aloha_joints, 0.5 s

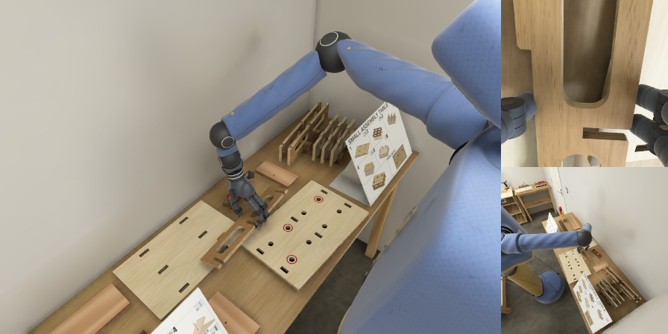R joints 91 21 -120 90 -68 17 -30, 691 -85 66, -32 -1 -95, -94 -15 31, 85, tips 0 -54 176, 15 53 178, -15 53 178. Torso joints 852. Base. Camera 45 472 1083, 56 -49 -67, -70 -72 -5
[1.580, 0.361, -2.089, 1.577, -1.182, 0.297, -0.528, 0.56, 0.000, -0.054, 0.176, 0.015, 0.053, 0.178, -0.015, 0.053, 0.178, 0.852, 0.000, 0.000, 0.000]

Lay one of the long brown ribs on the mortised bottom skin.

[1.561, 0.256, -2.051, 1.551, -1.188, 0.267, -0.388, 0.46, 0.000, -0.038, 0.175, 0.015, 0.038, 0.177, -0.015, 0.040, 0.177, 0.853, 0.000, 0.000, 0.000]
